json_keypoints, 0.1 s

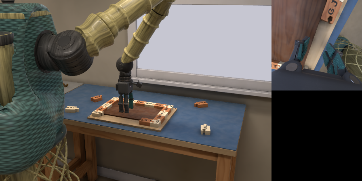R 521 -259 86, -1 -2 -100, -100 3 1, 55. Base. Camera -841 -752 678, 90 29 -33, 30 -95 -1
{"arm": {"points": [521.7, -256.3, 205.7, 558.5, -259.9, 85.6, 483.5, -257.3, 86.0]}, "base": [0.0, 0.0, 0.000]}

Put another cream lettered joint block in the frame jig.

{"arm": {"points": [528.9, -201.3, 205.5, 565.8, -202.4, 85.3, 490.7, -202.5, 85.7]}}
